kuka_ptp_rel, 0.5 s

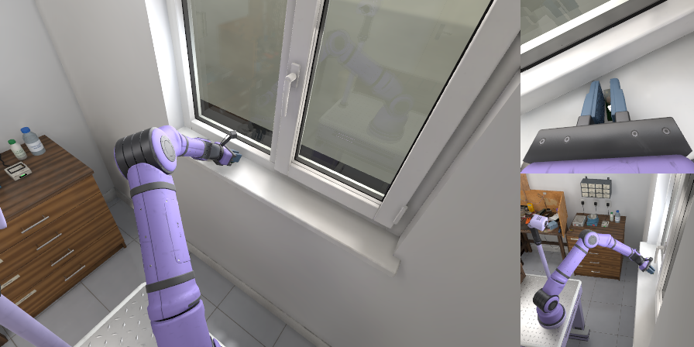R joints -60 53 -26 85 -60 34 -66, 896 366 1052, 79 -26 -56, -32 -95 0, 13. Camera 186 -204 1816, 62 38 -69, 58 -82 6

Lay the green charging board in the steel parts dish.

PTP_REL {A1 -1.63, A2 -5.65, A3 1.87, A4 1.26, A5 -0.85, A6 0.52, A7 -4.82}
GRIP(0.0)
